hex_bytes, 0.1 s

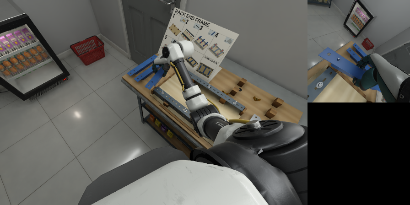R 37 587 569, 2 100 3, -82 0 57, 30, tips 15 25 124, 24 69 125, 6 70 125, -10 43 56, -22 41 51. Base. Head -26 57. Camera 709, 0 84 54, 100 0 0

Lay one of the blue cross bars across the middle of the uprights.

8157EF8007FE8037F1D85800800800800800800800800800800800800800800800800800800800800
